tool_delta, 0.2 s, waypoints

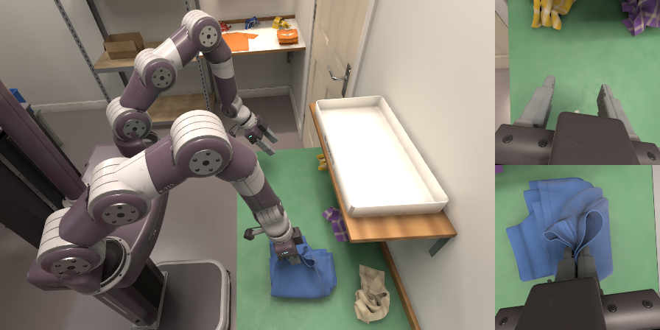R 81 756 333, 32 94 -13, 2 -14 -99, 8. L 45 721 765, 63 76 -15, -24 1 -97, 58. Base. Camera 1653, -5 73 68, 100 7 0

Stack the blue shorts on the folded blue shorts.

R498481508488500496498 L500500500500500501500 B500500500
